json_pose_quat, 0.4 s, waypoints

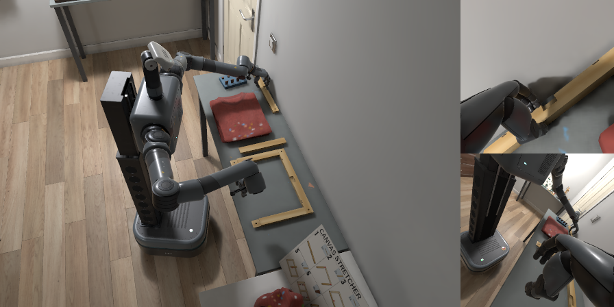R 437 -251 194, -1 0 -100, -32 95 1, 48, tips 16 15 123, 26 79 125, 6 79 125, -16 80 121. L 523 623 19, 10 4 -99, -93 -34 -11, 30, tips 17 -25 123, 26 -71 124, 6 -71 124, -15 -71 121. Base. Camera 429 -1116 1575, -3 61 -79, 100 7 2
{"right": {"position": [0.437, -0.251, 0.194], "rotation": [0.002, 0.164, -0.986, -0.003], "gripper": 0.048, "thumb": [0.016, 0.015, 0.123], "index": [0.026, 0.079, 0.125], "middle": [0.006, 0.079, 0.125], "ring": [-0.016, 0.080, 0.121]}, "left": {"position": [0.523, 0.623, 0.019], "rotation": [0.046, -0.818, 0.572, -0.031], "gripper": 0.030, "thumb": [0.017, -0.025, 0.123], "index": [0.026, -0.071, 0.124], "middle": [0.006, -0.071, 0.124], "ring": [-0.015, -0.071, 0.121]}, "base": [0.000, 0.000, 0.000]}

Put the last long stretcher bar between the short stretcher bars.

{"right": {"index": [0.027, 0.079, 0.125]}, "left": {"position": [0.506, 0.611, 0.081], "rotation": [0.046, -0.818, 0.572, -0.032], "gripper": 0.015, "thumb": [0.022, -0.063, 0.106], "index": [0.024, -0.046, 0.116], "middle": [0.006, -0.058, 0.120], "ring": [-0.015, -0.064, 0.120]}}
